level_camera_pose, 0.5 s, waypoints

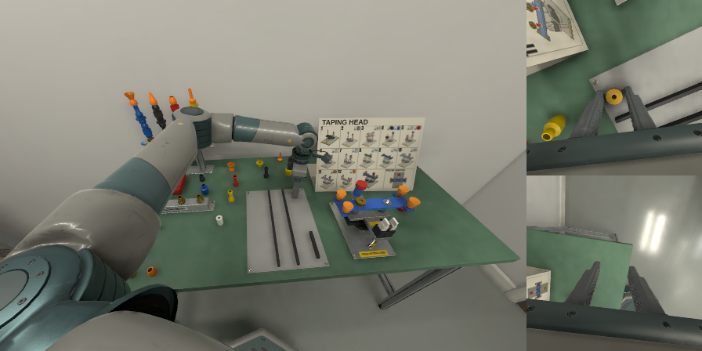R 785 348 315, 0 100 0, 8 0 -100, 52. L 133 560 519, 0 100 0, -21 0 -98, 40. Base. Head 26 42. Camera 580, 0 67 74, 100 0 0
R696587329500600500508500400052 L533640380500600500479500402040 B500500500 E500500

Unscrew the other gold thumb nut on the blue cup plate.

L533612380500600500432500427040
